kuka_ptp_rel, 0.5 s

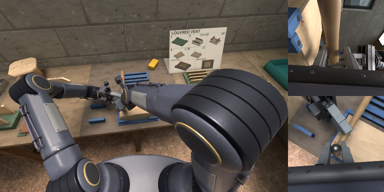R joints -75 40 -39 113 32 17 152, 401 111 161, 39 36 -85, 67 -74 -1, 22. L joints 26 60 10 83 44 93 -52, 452 119 130, -29 -96 5, -2 5 100, 37. Torso joints 515. Base. Head 0 53. Camera 47 2 700, 60 0 -80, 0 -100 0

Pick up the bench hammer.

R: GRIP(1.3)
L: PTP_REL {A1 0.75, A2 -0.04, A3 0.44, A4 -0.99, A5 3.99, A6 -3.78, A7 1.00}
L: GRIP(36.4)
